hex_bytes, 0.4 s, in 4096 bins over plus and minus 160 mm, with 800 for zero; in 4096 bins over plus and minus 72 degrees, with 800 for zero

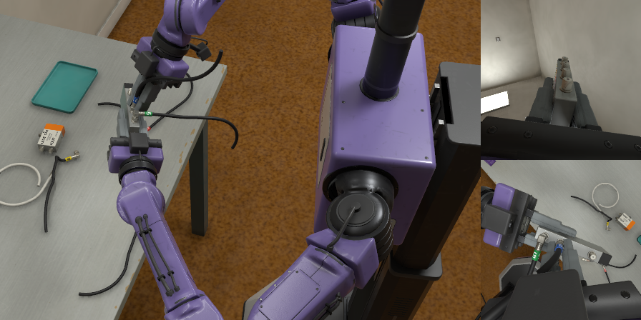R -160 900 859, -45 86 -26, -67 -13 73, 10. L -179 940 856, -20 0 98, -95 -26 -19, 24. Camera 2049, 3 78 63, 100 -4 0

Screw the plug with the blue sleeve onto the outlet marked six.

81783A80C8EE7F74F7BA98008007FF800800800FEE
